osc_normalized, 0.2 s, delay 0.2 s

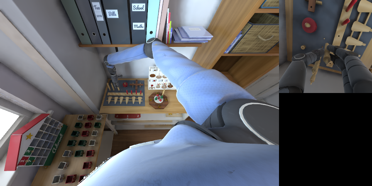R 918 -81 139, 8 -5 -100, -97 24 -9, 5, tips 0 -14 176, 15 13 178, -15 15 178. Base. Head -23 53. Camera 129 -32 981, 55 -23 -80, -39 -92 0

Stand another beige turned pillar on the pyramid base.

[-0.297, -0.166, 0.040, -0.017, 0.031, 0.355, 1.00, 0.000, 0.003, -0.006, 0.000, 0.000, 0.000, 0.000, 0.000, 0.000, 0.000, 0.000, 0.000, 0.000, 0.000]
